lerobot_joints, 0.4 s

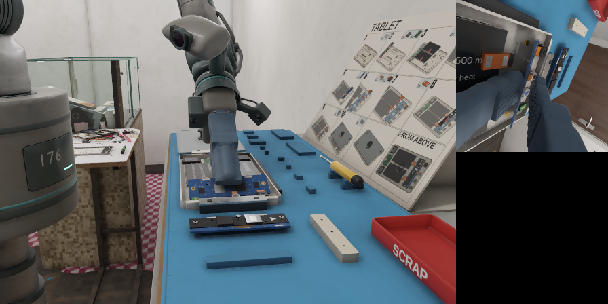R joints 1 46 116 -98 48 -112, 573 -197 46, 28 -75 -60, 21 -57 80, 12. Torso joints 246. Base. Camera 675 -641 203, -21 94 -26, 98 22 0
{"j1.pos": 1.3, "j2.pos": 46.4, "j3.pos": 116.2, "j4.pos": -98.2, "j5.pos": 48.3, "j6.pos": -111.5, "grip.pos": 14, "t1.pos": 246.0, "forward.pos": 0.0, "left.pos": 0.0, "turn_left.pos": 0.0}

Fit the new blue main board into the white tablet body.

{"j1.pos": 0.5, "j2.pos": 46.2, "j3.pos": 116.8, "j4.pos": -97.7, "j5.pos": 48.6, "j6.pos": -111.0, "grip.pos": 7, "t1.pos": 245.8, "forward.pos": -0.1, "left.pos": 0.0, "turn_left.pos": 0.0}
